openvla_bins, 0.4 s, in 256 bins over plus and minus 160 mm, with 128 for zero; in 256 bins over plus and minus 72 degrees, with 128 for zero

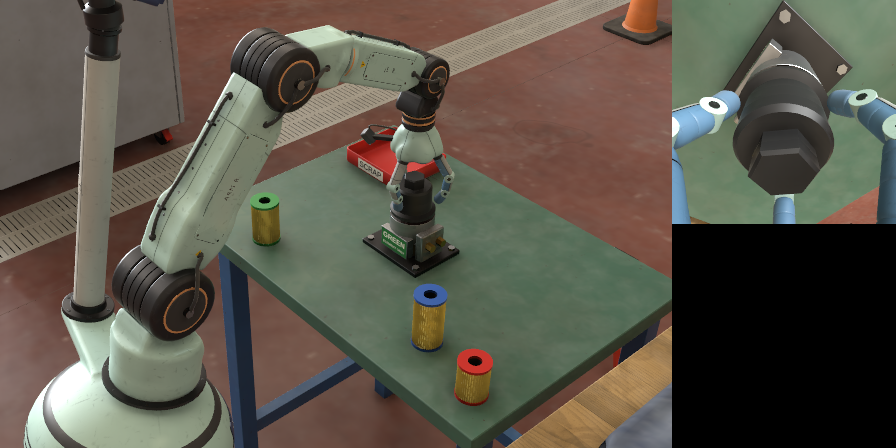R 146 -57 1817, -1 81 58, 66 -44 61, 76, tips 0 -46 146, 40 23 147, -40 23 147. Base. Camera 1131, 0 -82 -58

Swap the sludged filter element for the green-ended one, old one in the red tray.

128 128 128 128 198 177 138 128 128 128 128 128 128 128 128 128 128 128 128
